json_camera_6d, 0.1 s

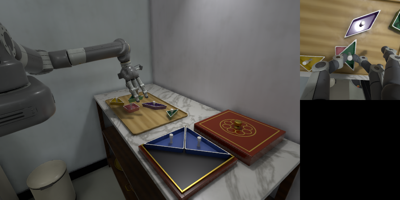R -99 -43 954, 21 87 45, 54 28 -79, 10, tips 0 -18 175, 30 96 176, 0 15 178, -30 96 176. Camera 1241, -5 -92 -38
{"arm": {"position": [-0.099, -0.043, 0.954], "rotation": [0.814, -0.408, 0.413, 0.542, 0.278, -0.793], "gripper": 0.010, "thumb": [0.000, -0.018, 0.175], "index": [0.030, 0.096, 0.176], "middle": [0.000, 0.015, 0.178], "ring": [-0.030, 0.096, 0.176]}}

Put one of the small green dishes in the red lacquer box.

{"arm": {"position": [-0.079, -0.026, 0.912], "rotation": [0.892, -0.352, 0.283, 0.395, 0.306, -0.866], "gripper": 0.000, "thumb": [0.000, -0.010, 0.172], "index": [0.030, 0.094, 0.176], "middle": [0.000, 0.002, 0.172], "ring": [-0.030, 0.096, 0.176]}}
